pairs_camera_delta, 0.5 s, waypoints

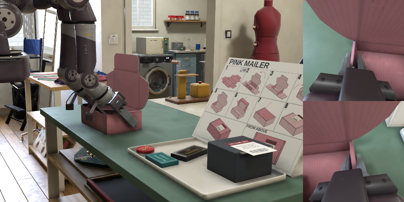R -74 77 1382, 63 67 39, 55 -2 -84, 20. L -189 38 1555, 52 63 58, 53 30 -79, 22. Base. Camera 357, 0 -98 -18

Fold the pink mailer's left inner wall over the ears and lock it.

R: position x=+1 y=+4 z=+2 rotation rx=+0.7 ry=+0.4 rz=-1.3 grip=-1 | L: position x=+1 y=+6 z=+2 rotation rx=+1.0 ry=-0.1 rz=+0.5 grip=-12 | base forward=+0 left=+0 turn_left=+0.0
